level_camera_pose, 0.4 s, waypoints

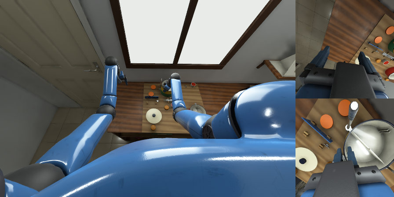R 173 810 554, -19 97 14, 60 0 80, 20. L -226 647 499, 0 100 0, 97 0 26, 94. Base. Camera 933, 0 87 49, 100 0 0
R543703389481597514560500580020 L444662375500600500597500526094 B500500500

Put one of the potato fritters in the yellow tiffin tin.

R544694388481597514561500579020
